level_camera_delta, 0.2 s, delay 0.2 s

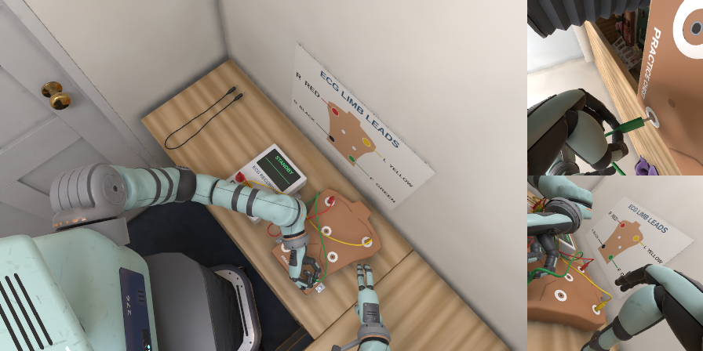R 196 913 44, 4 91 42, 9 -42 90, 81, tips 13 -10 103, 18 89 104, 3 90 105. L 102 972 63, 73 52 -45, 51 2 86, 0, tips 13 -31 90, 16 -44 92, 5 -38 53. Base. Camera 1056, -3 94 34, 100 3 0

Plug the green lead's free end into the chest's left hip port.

R501500501500500500500t500500500i500500500m500500500 L500498501500500500501t503491496i502510494m500500501 B500500500
